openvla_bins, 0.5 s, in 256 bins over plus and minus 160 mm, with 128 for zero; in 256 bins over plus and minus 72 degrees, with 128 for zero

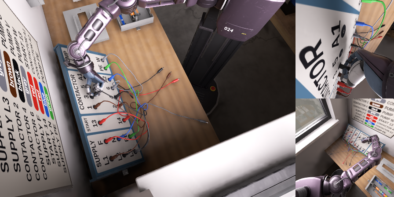R -228 -6 836, -6 100 3, 61 1 79, 0, tips 12 32 89, 15 51 92, 5 38 52, -8 37 47, -19 35 43. Base. Camera 958, 4 -34 -94

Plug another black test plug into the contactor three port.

129 128 127 128 128 128 11 123 107 142 122 153 146 128 128 128 128 128 128 128 128 128 128 128 128
